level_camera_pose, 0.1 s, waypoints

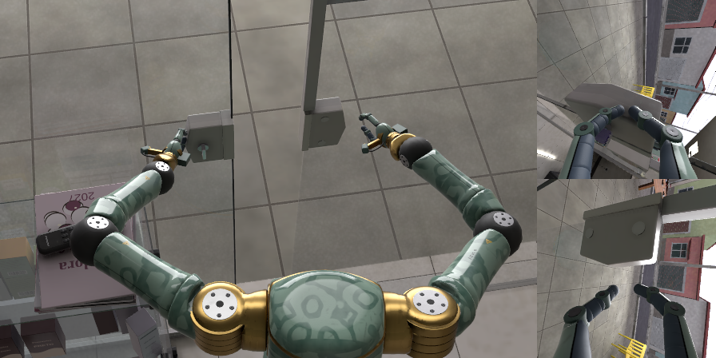R 238 1558 1119, -52 44 73, -26 -90 36, 14, tips 0 -13 96, 0 12 97. L -145 1573 1089, 24 43 87, 11 -90 41, 3, tips 0 7 96, 0 -7 96. Camera 2676, 2 85 53, 100 -2 0
R559889530448544573474410536014t500500500i500500500 L464893522524543587511410541003t500500500i500500500

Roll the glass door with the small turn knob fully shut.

R559891532448544573474410536004t500505500i500495500 L465893522526544586513410542038t500523501i500486500
